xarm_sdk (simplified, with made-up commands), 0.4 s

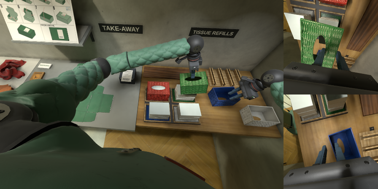R 688 -389 153, -1 37 -93, 97 23 9, 26. L 730 -124 220, 0 -27 -96, 98 18 -5, 36. Base. Camera 131 15 825, 50 16 -85, 30 -95 -1
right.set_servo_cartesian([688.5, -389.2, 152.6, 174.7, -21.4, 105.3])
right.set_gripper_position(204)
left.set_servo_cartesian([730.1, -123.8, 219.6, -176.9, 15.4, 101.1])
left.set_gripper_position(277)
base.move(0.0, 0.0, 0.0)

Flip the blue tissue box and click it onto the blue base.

right.set_servo_cartesian([698.9, -405.8, 129.9, 178.0, -6.5, 108.8])
left.set_servo_cartesian([732.5, -119.0, 204.9, -179.6, 1.8, 103.4])
left.set_gripper_position(154)
